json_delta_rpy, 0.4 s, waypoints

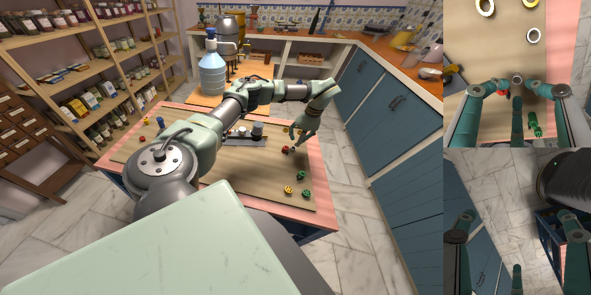R 396 -382 267, 0 0 -100, 0 100 0, 142, tips 0 -82 147, 71 41 147, -71 41 147. L 605 320 81, -1 0 -100, 91 -41 -1, 31, tips 0 24 147, 20 -11 146, -20 -11 146. Base. Head 61 48. Camera 65 68 570, 32 59 -74, 87 -48 0

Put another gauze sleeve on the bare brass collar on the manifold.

{"right": {"position": {"x": -0.5, "y": 0.8, "z": 0.5}, "rotation": {"roll": 0.0, "pitch": -0.1, "yaw": 0.0}}, "left": {"position": {"x": -3.7, "y": -2.5, "z": -12.0}, "rotation": {"roll": -0.1, "pitch": -0.2, "yaw": 0.1}, "grip": 0.24, "thumb": {"thumb_x": 0.0, "thumb_y": 1.0, "thumb_z": 0.5}, "index": {"index_x": 2.1, "index_y": -1.1, "index_z": 0.7}, "middle": {"middle_x": -2.1, "middle_y": -1.1, "middle_z": 0.7}}, "base": {"forward": 0.3, "left": -0.2, "turn_left": 0.0}}
